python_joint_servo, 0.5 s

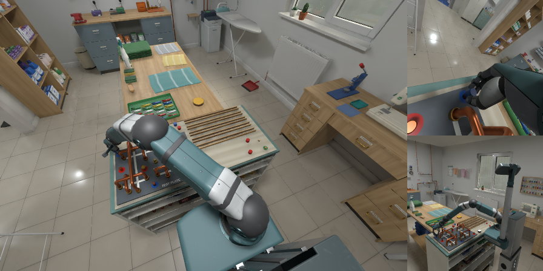R joints -36 59 72 12 0, 627 438 62, 0 0 -100, 81 59 0, 14, tips 14 32 124, 24 62 125, 6 61 125. Torso joints 727. Base. Head -21 51. Camera 10 146 792, 58 -22 -78, -35 -94 0
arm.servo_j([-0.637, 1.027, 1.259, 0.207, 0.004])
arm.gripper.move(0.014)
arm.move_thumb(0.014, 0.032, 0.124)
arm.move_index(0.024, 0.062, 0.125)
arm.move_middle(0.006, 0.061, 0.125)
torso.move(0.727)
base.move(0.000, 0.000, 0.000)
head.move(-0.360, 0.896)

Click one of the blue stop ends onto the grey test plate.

arm.servo_j([-0.636, 1.039, 1.254, 0.204, 0.004])
arm.gripper.move(0.000)
arm.move_thumb(0.015, 0.048, 0.119)
arm.move_index(0.023, 0.054, 0.123)
arm.move_middle(0.006, 0.052, 0.122)
